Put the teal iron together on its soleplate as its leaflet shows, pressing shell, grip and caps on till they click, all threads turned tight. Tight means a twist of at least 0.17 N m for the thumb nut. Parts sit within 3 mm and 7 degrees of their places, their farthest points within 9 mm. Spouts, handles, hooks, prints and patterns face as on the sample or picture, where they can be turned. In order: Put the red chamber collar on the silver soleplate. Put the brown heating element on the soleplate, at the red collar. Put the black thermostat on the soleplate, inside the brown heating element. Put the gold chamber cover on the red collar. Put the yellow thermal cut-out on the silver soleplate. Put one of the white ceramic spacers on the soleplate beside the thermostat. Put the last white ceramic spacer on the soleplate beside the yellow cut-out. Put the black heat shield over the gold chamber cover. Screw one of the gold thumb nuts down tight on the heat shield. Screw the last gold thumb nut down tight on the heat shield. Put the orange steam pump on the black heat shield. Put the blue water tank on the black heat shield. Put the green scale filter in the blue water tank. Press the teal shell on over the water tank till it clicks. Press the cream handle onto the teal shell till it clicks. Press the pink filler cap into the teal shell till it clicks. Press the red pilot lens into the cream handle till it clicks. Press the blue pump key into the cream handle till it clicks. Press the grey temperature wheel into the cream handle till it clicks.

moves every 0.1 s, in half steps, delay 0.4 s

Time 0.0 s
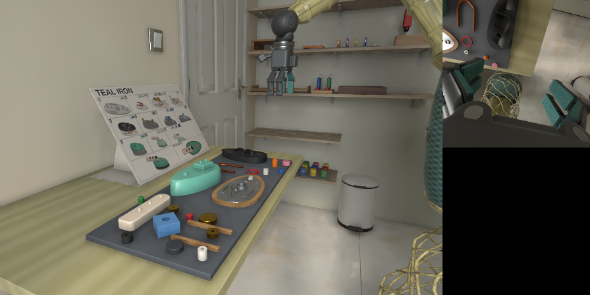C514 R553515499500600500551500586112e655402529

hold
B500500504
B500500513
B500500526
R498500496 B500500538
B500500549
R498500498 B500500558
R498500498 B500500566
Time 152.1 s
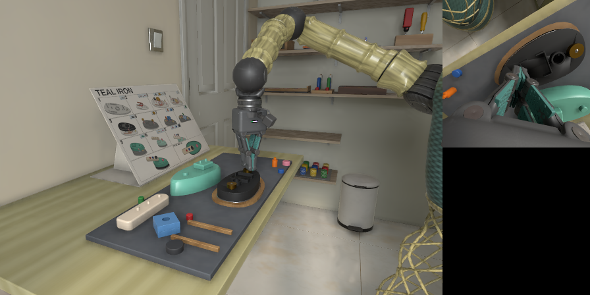C514 R518556432500600500407500465000e565453532

R500500498498398500500
R502500500500400500500e495526512
R500498500500400500500
R500500500500400500500e495524510
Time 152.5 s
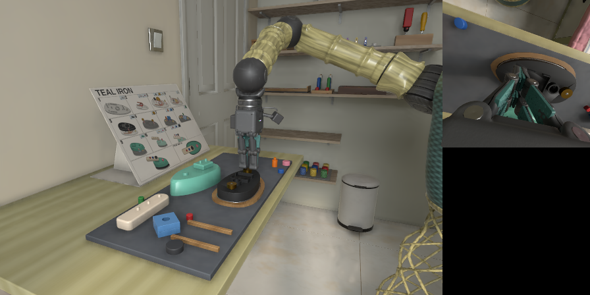C514 R518556432500600500468500405000e564459535

R500500498500410500500
R502500498500424500500
R500500498498454500500
R500500500500484500500
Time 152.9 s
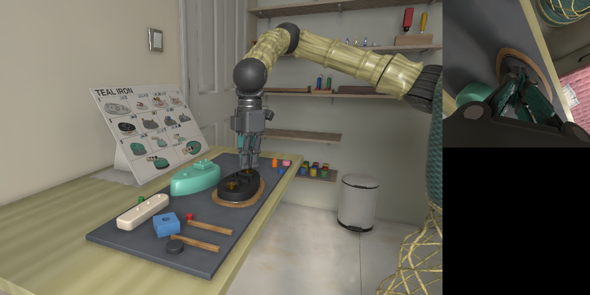C514 R518556432500600500543500410000e563465537

hold
R500498498500500500500
hold
R500500500
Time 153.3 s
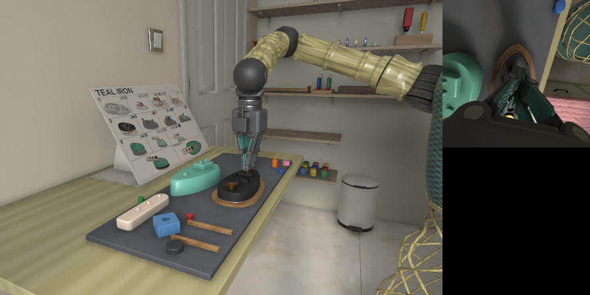C514 R518556431500600500584500445000e562468538

R500508500500504500500e498510502
R500514500500512500500
R500512500500532500500
R500512500500554500500e499496494
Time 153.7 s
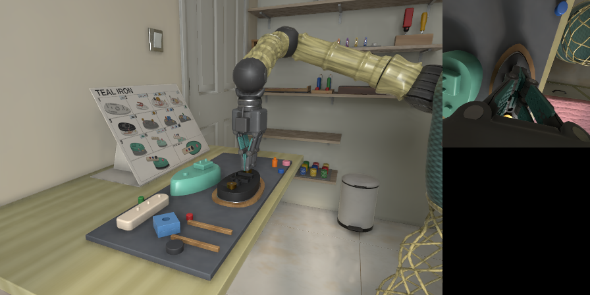C514 R518556431500600500584500446000e562467538

R500512500502576498500e500490496
R502512502500594498500e501486492
R502512502500600500500e503484492
R502512502502602498500e503482492
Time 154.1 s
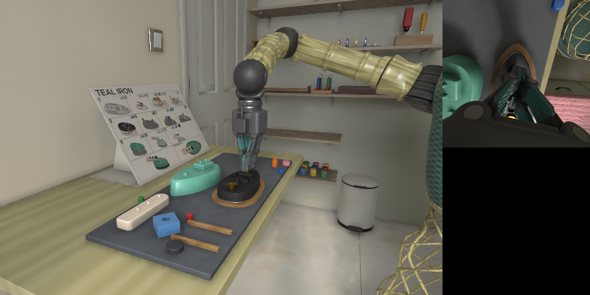C514 R518556431499600500577500437000e562468538

R504512502502602498500e501480488
R504512502502602498500e503478488
R506512503500602498500e503478488
R506512503500604498500e503478488
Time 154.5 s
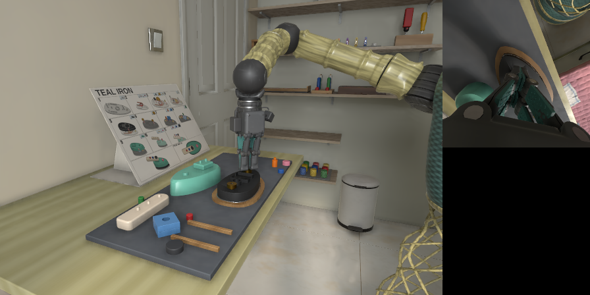C514 R518556431499600499523500403000e563464537

R506512503500606498500e504474484
R504510502502608498500e504474482
R504510502500608498500e504474480
R504510502500606498500e506472480
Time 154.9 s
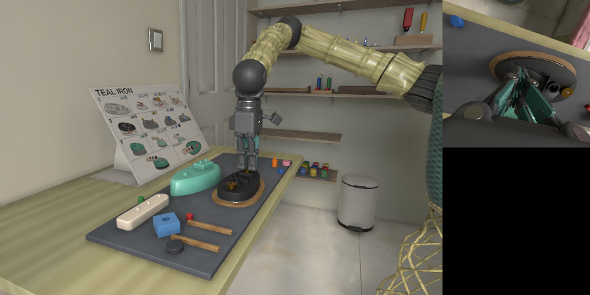C514 R518557431499600500449499414000e564459534

R504510502500606498500e506470477
R504510502502608498500e507466475
R504510502502608498500e505466472
R504510502500606498500e507464471
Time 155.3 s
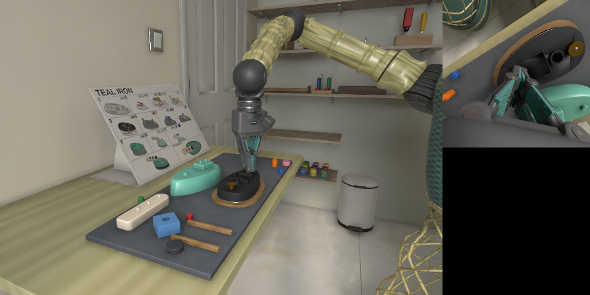C514 R518557431499600500403499477000e565452531

R504510502500606500500e509462469
R504510500502608500500e510460463
R504510500500610498500e510458459
R504508500500610498500e512456455
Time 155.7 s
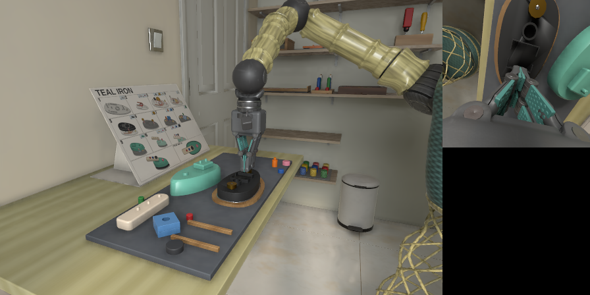C514 R518557431499600500416500554000e567445526

R504508500500614498500e515454447
R504508500500616500500e518450441
R504508500500618500500e519448434
R502508500500618498500e519450428
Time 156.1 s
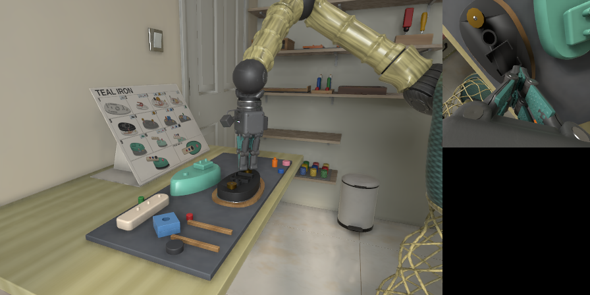C514 R518557431499600500481500598000e570435519

R502508498500618498500e520452420
R502506498502616500500e522454416
R502506498502600500500
R500506498500580500500
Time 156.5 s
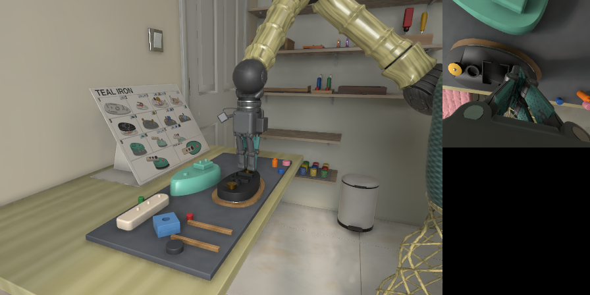C514 R518557432499600500553501585000e574424507

R500500498500548500500
R500494498e507492491
R500492500500482500500e498504522
R502494500500448500500e490514543
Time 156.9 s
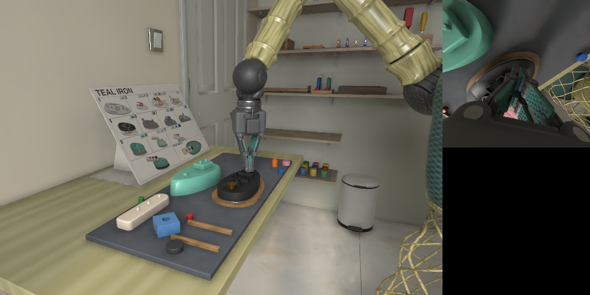C514 R518557432500600500599500515000e579415491

R502498500500418500500
R500500498500396500500e477542574
R500502500500386500500
R500502502500384500500e474554576
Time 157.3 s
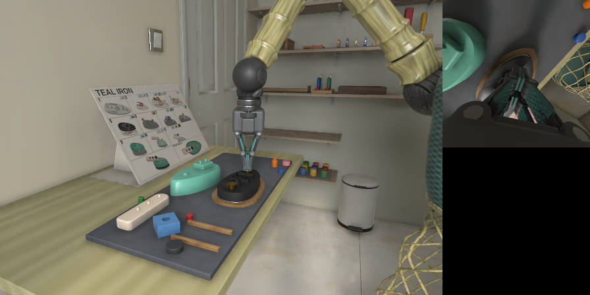C514 R518556431500600500600500492000e581413488

R502502498500386500500
R502502498500388500500e478554562
R500500500500388500500
R500500500500390498500e481552550
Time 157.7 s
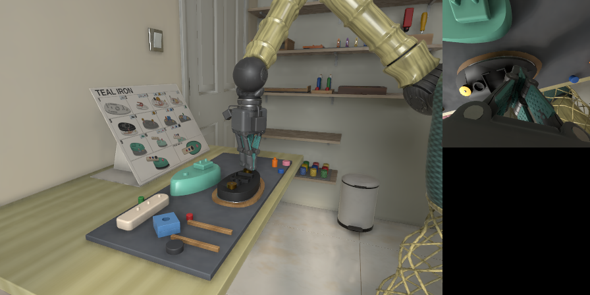C514 R518556432500600500579500561000e576421503

R502500498500392498500
R502502498500392500500e486546537
R502502498500392500500
R500502500500394500500e487544531
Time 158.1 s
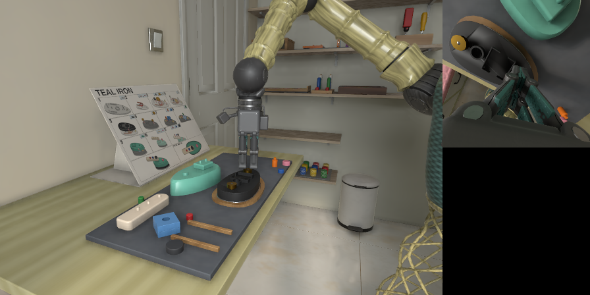C514 R518556432499600500504500600000e572432517

R500500498500394500500
R502500498498394500500e489540527
R502500498498394500500
R500502500500394500500e490536519
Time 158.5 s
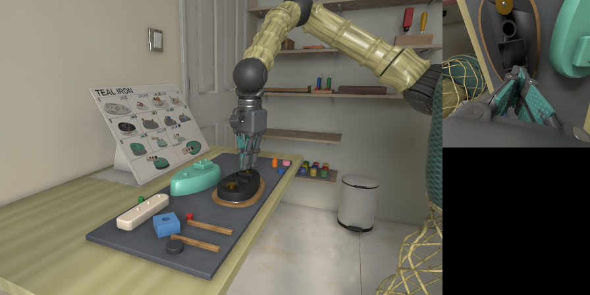C514 R519556432500600500430500571000e568442525

R500502500500394500500
R500500498500396500500e492532517
R500500500500398500500
R500500500500398500500e495528514
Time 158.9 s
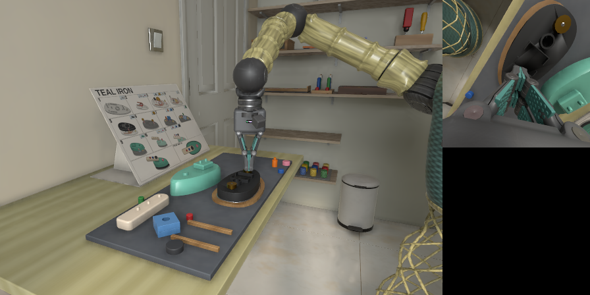C514 R519556432500600500400500498000e566451531

R500500498500398500500
R502500498500398500500e495528512
R502500498498398500500
R500500500498398500500e495526512
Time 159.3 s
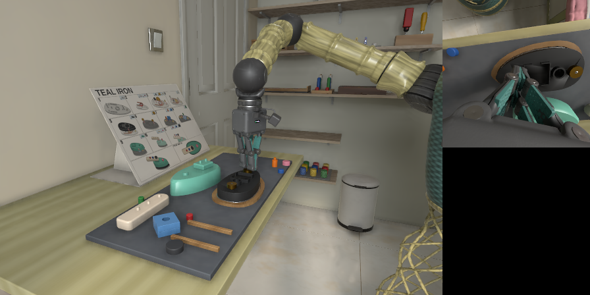C514 R518556432500600500431500427000e564457534

R500500500500398500500
R502500498500400500500e495524508
R502500498500408500500
R500500500500422500500
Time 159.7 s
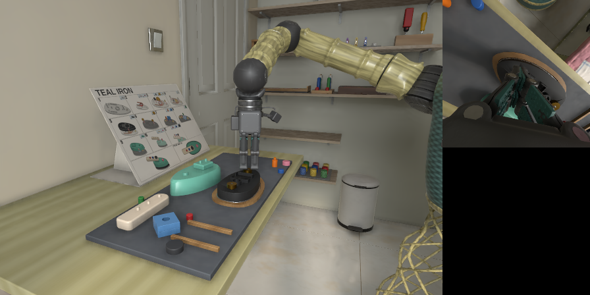C514 R518556431500600500502500400000e563463537

R500500500500448500500e498512504
R500500500500478500500
R500500500
hold
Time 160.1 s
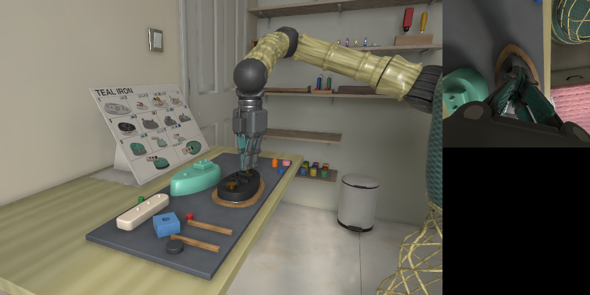C514 R519556431500600500569500428000e562468539

hold
hold
R500516500500506500500
R500530500500514500500
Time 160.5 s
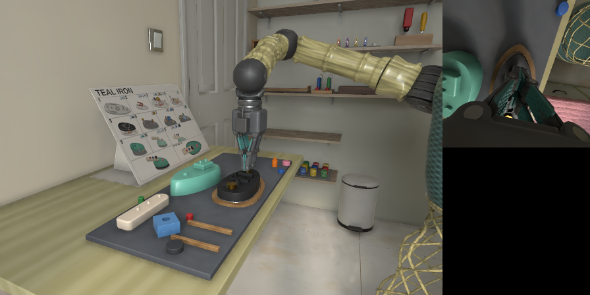C514 R518556432500600500584500446000e562470539

R500528498500536498500
R500528500500560498500e495502491
R502528500500580498500e497500494
R502528500500594498500e497496492
R502528502500600498500e497492488
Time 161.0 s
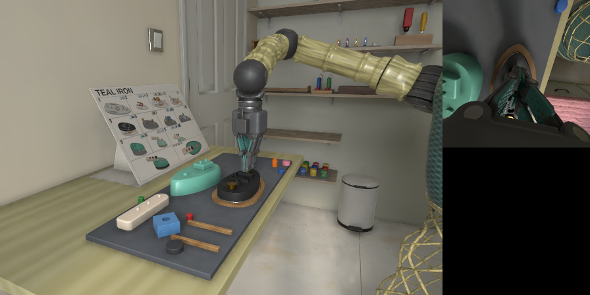C514 R518557432499600500582501442000e562469539

R502528502500602498500e499490490
R504528502500604498500e499490490
R504528502500604498500e497488486
R504528502500602496500e497488486
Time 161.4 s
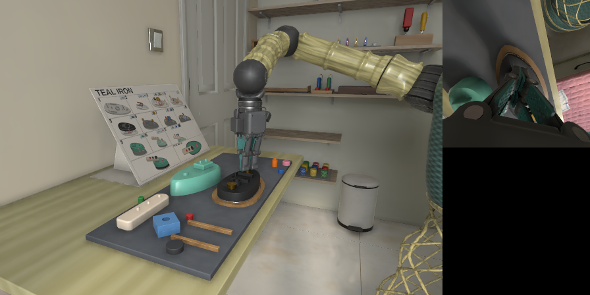C514 R518557431499600500538500407000e562466538

R506528503500602496500e497488486
R506528503500602498500e499486486
R508528501500604498500e500484484
R508528501500606496500e498482482
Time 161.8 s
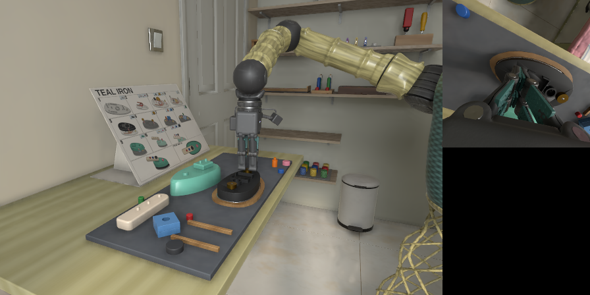C514 R518557431499600499472499404000e563462536

R508528501500606496500e498480480
R508528501500606498500e500480480
R508528499500608496500e500478478
R508528499500608496500e499476474
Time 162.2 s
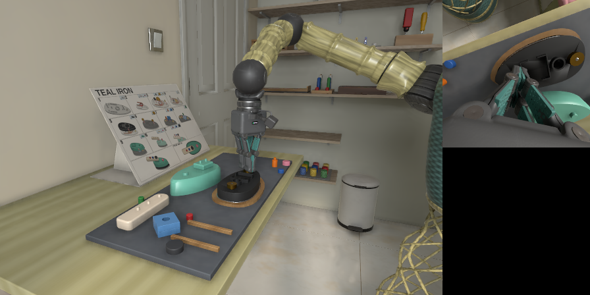C514 R517557431498600500409498460000e565456533

R508526499500606498500e501474474
R506526497500606498500e501472470
R506526497498608498500e501472466
R504526496498608498500e504468462
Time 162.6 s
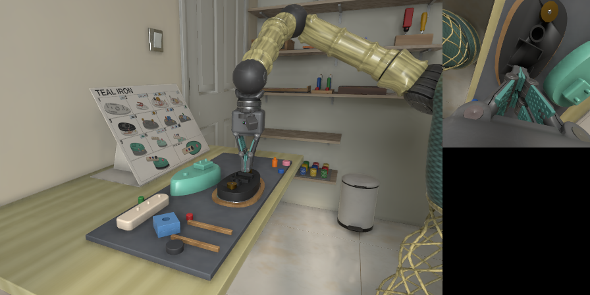C514 R517557432499600500407499538000e566449529

R504526496500610498500e504464456
R503526494500612498500e505464452
R503526494500612500500e505462448
R496502500500466500500e495512512
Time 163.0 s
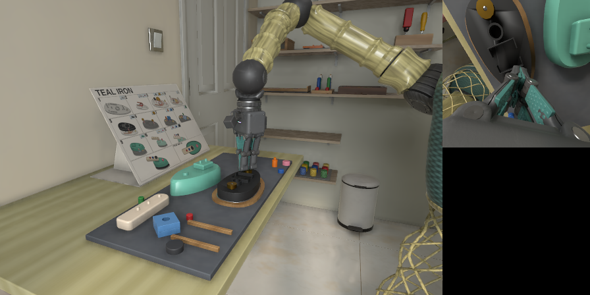C514 R518557432499600500463499593000e568441524

hold
hold
hold
R502502498
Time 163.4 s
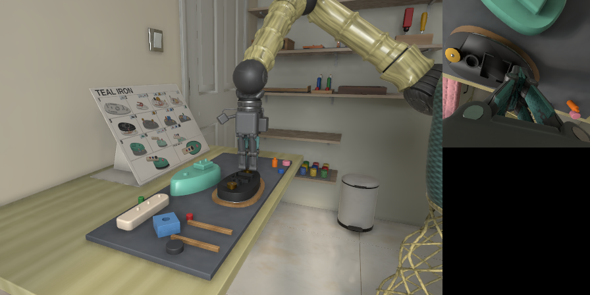C514 R519557432500600500534500594000e571432515

R502506498502502500500
R502518498500506500500
R504526496500512500500
R504528496500524500500e493502485
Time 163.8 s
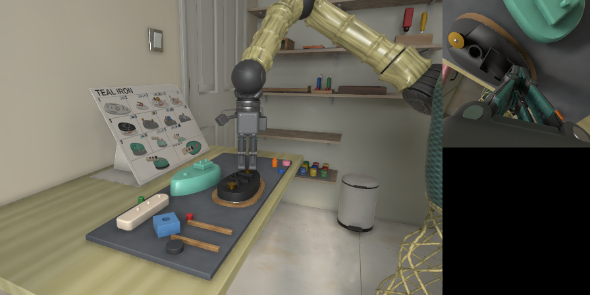C514 R518557432500600500509500600000e570436519

R504528496502532500500e494500481
R502528498500534498500e494496479
R500528496500528498500e494496479
R500528496e491502485
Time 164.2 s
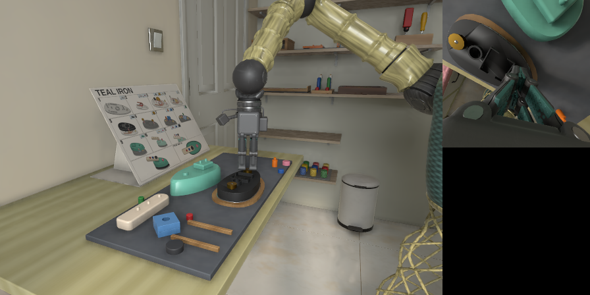C514 R518557432499600500513500599000e570435518

hold
hold
R500528496500502500500
hold
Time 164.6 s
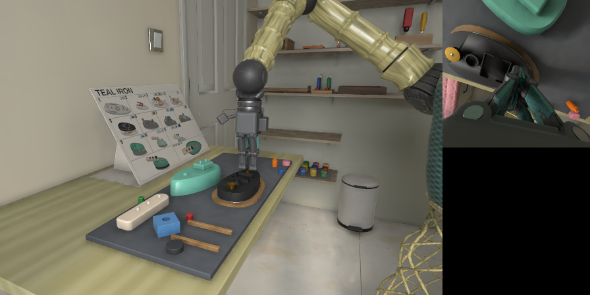C514 R519557432500600500535500594000e571433516

hold
R498532496500506500500
R498536496500512500500
R498538498500522500500
R498538498500532500500
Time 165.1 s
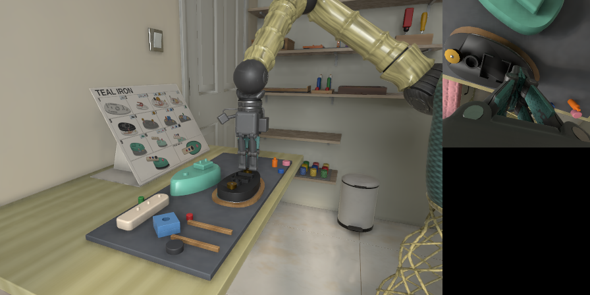C514 R519557432499600500536500593000e571432516

R498538498502534500500e491498473
R498538498502530500500
R496538498500520500500
hold
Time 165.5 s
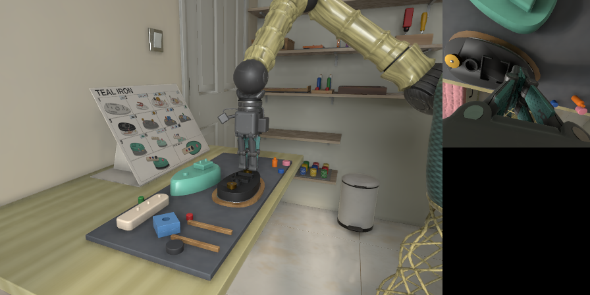C514 R519557432500600500546500589000e571431515

hold
R496524498
R496510498
R496502498
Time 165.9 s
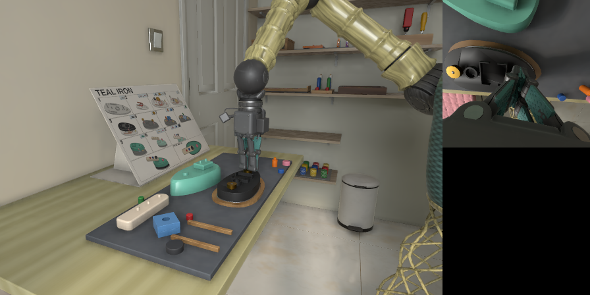C514 R519557432500600500560500580000e572429512

R496496496
R498494498
hold
R502500502
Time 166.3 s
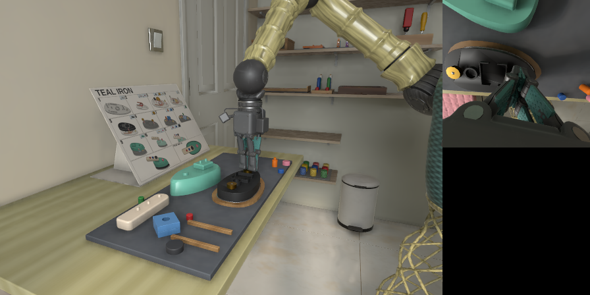C514 R519557432500600500560500580000e572429512

hold
R500500498
hold
hold
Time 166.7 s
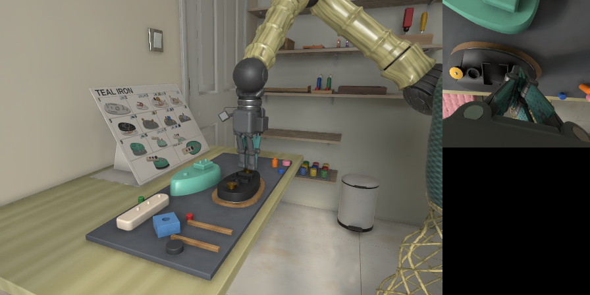C514 R518556431500600501561500580000e573428511

R500502498
hold
R500500498
hold
hold
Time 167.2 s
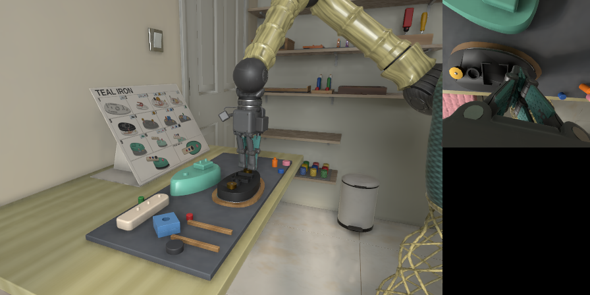C514 R518556431500600501561500580000e573428511

R504492504e503502512
R509484511500498500530
R521482530500494500500
R535486548500492500500
R546490565500490500500e545494569
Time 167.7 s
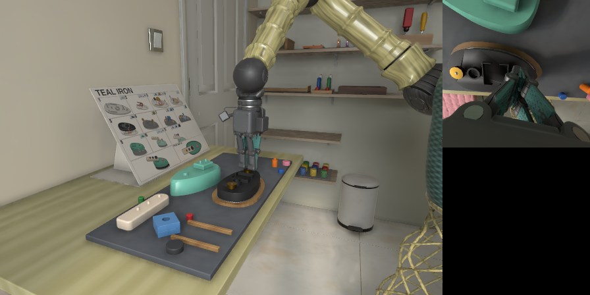C514 R518556431500600501561500580000e573428511

R555494576500488498500e552502582
R556496580500488498500e556504584
R556496580500488500500e560504582
R555500578502488500500e559508578
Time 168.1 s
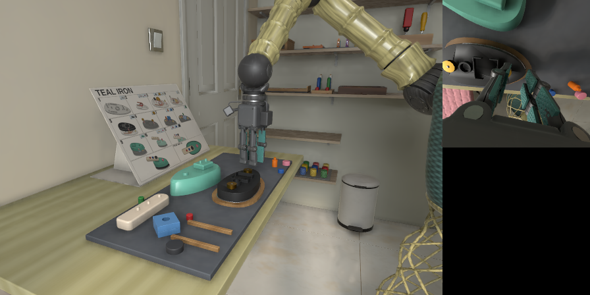C514 R523553438499600501558500582030e578426519

R553506572502488498500e553514572
R541514556502490498500e539516554
R526520539502494498500
R514518519
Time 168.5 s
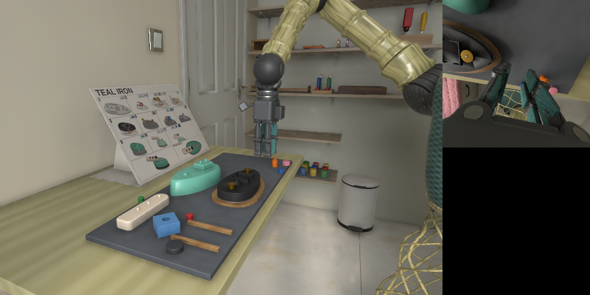C514 R535552455499600500550501587030e591427537

R505514507
R502508502500498500500
hold
hold
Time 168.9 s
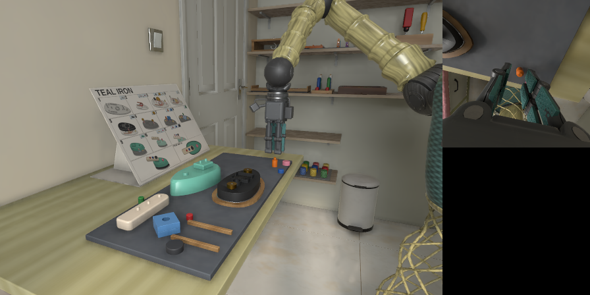C514 R544555467500600500543500590030e600430550

R500498498
R500500498
R498508500
R496518500
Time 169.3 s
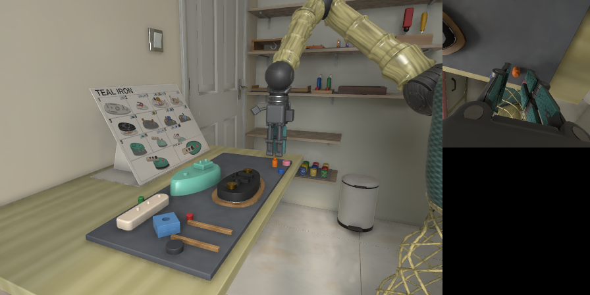C514 R545557468500600500542500591030e600431550

R496526500
R500530498e480510494
R500522498e484510496
R500514500e492506497
